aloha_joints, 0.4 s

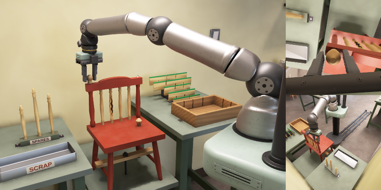R joints -13 64 -15 34 14 79 -172, 768 111 286, 8 2 -100, -7 -100 -2, 39. Torso joints 586. Base. Camera -215 820 585, 65 -70 -30, -74 -68 -1
[-0.225, 1.113, -0.266, 0.586, 0.251, 1.379, -2.995, 0.36, 0.586, 0.000, 0.000, 0.000]

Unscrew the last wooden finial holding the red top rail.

[-0.256, 1.121, -0.377, 0.591, 0.351, 1.383, -2.618, 0.36, 0.586, 0.000, 0.000, 0.000]
